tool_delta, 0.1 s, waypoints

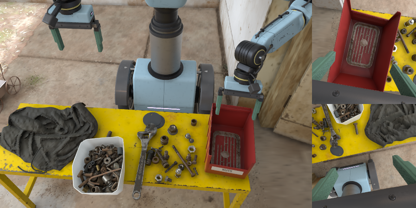R -235 450 637, 0 100 0, -100 0 9, 110. L 260 669 551, -8 94 -33, -98 -1 21, 110. Camera 853, -1 75 67, 100 2 0

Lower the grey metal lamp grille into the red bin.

R500500501 L503500491500500500500
